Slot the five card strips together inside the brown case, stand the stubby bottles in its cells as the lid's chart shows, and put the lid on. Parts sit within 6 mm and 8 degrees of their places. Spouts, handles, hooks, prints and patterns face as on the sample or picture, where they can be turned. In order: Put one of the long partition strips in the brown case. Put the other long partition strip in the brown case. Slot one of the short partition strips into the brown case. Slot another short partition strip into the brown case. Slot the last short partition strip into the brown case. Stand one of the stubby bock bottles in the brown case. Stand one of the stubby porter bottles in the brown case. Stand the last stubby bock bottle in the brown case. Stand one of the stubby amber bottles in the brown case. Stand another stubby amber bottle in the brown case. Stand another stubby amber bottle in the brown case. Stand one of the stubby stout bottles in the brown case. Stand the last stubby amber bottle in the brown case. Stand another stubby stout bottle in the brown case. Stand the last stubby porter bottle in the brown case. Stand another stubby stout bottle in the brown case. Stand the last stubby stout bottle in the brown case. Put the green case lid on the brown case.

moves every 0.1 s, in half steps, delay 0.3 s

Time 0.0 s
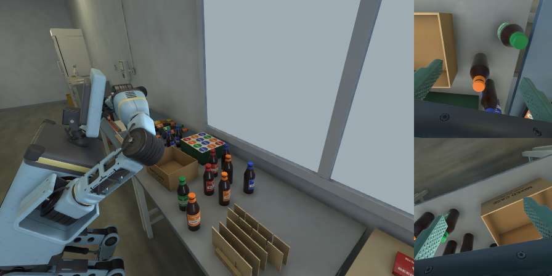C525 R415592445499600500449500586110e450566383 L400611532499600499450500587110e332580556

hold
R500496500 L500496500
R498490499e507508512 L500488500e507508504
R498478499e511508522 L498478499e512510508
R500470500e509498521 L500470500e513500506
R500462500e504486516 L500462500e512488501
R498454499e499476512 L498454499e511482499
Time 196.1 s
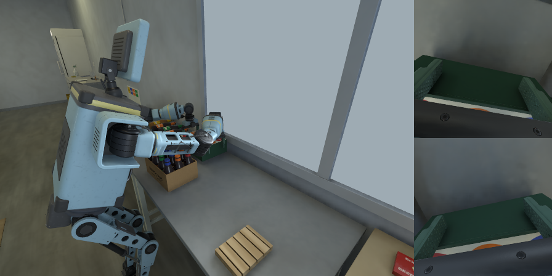C525 R509647528500600499420500439110e489600454 L464649586499600501580500560110e389603575

R463396476500500500500e533438472 L479396447e484426529
R454404463e536432460 L470404434498498499500e478426527
R444422447502500501500e537436446 L462420419498498499500e473430524
R436436437502500501500e534438437 L454434409498498499500e472430519
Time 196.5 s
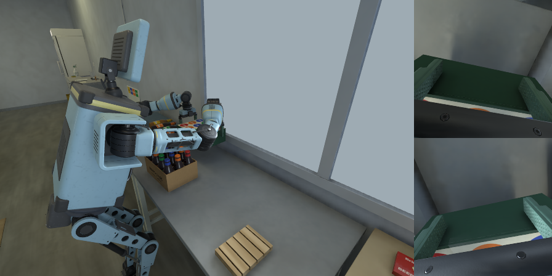C525 R506625524500600500421500439110e494591451 L461627582500600501579500561110e387593579

R430456431e529440431 L448456401e471434517
R427470426501498502500e523438430 L443472396498498501500e476450512
R423486423e518454432 L441486391498498501500e486476505
R424494421e512478439 L442494391498498501500e498492501
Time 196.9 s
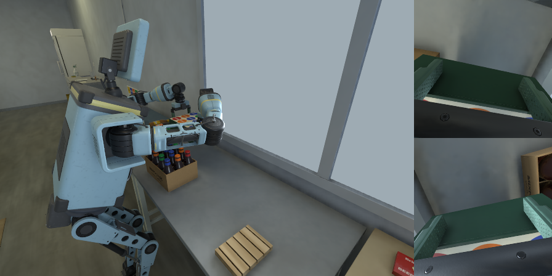C525 R497610510501600500422501438110e502578438 L451612568500600501579499562110e380578585

R422500421 L442500391e504498499
R423500423499500502500 L442502393
R425498426 L444500394496498499500
R426502428501500502500 L447502397
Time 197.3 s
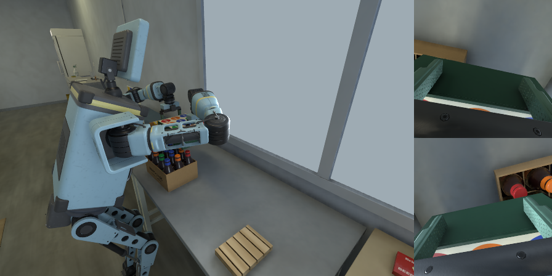C525 R483608491501600500423500437110e507569422 L437610548500600501578500563110e374572588

R436500439501500502500 L456500409
R446500454 L467500425498498501500
R459500474 L480500445
R472500490 L492500461
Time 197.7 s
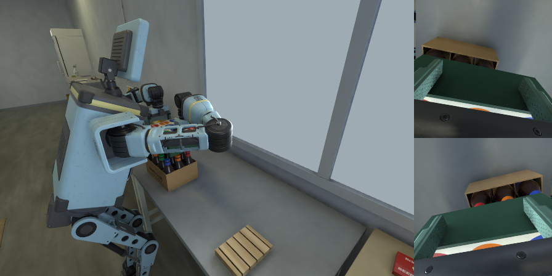C525 R470608473501600500423500436110e508570409 L423610529500600501577499564110e375572587

R481500501 L503498474
hold
hold
R488498513
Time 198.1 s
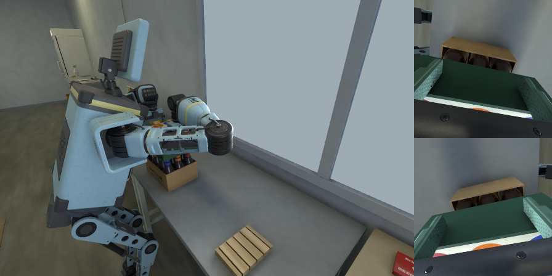C525 R465609465500600499424500435110e508570404 L418611521500600501577500564110e379571586

R488500513 L510498486
R491506512 L507506489
R491516510 L506516491
R491530510 L504530493e505510497
R489542509502500499500e502518509 L504542493
R491552510e499522510 L506552493
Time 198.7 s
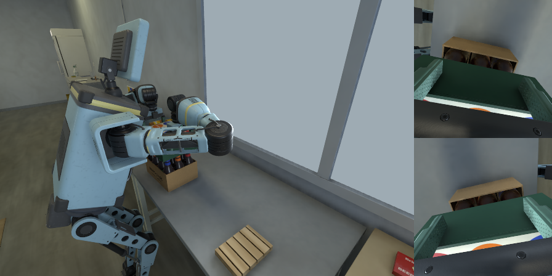C525 R465609465500600499424499435110e508570404 L418611521500600500577500564110e379572586

R491556510e500528508 L506556491
R491554510e497528510 L506554491
R492548508 L507548489
R492538508 L509538490
